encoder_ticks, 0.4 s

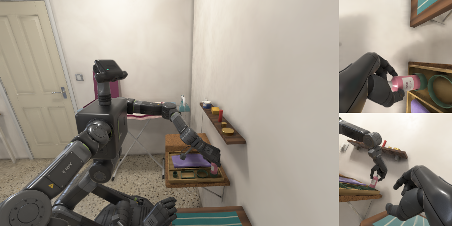R joints 48 96 -99 109 -128 -62 -157, 346 -347 78, 59 64 -49, 49 19 85, 21, tips 15 22 124, 15 72 125, 6 43 74, -10 40 66, -21 39 60. L joints 89 -4 -94 72 39 -69 32, 589 -122 87, 39 37 -84, -70 71 -1, 18, tips 14 -24 124, 15 -69 125, 7 -45 63, -10 -43 56, -22 -42 51. Torso joints 246. Base. Camera 339 -771 643, 2 93 -36, 100 -3 -2
2594,3142,917,3293,589,1343,256,21,15,22,124,15,72,125,6,43,74,-10,40,66,-21,39,60,3059,2002,979,2865,2486,1267,2407,18,14,-24,124,15,-69,125,7,-45,63,-10,-43,56,-22,-42,51,246,0,0,2048

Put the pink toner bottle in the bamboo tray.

2594,3143,917,3293,589,1343,256,21,15,21,124,15,72,125,6,43,74,-10,40,65,-21,39,60,3045,2001,993,2863,2472,1261,2399,21,14,-21,124,15,-72,125,7,-45,63,-10,-43,56,-21,-42,51,246,0,0,2048
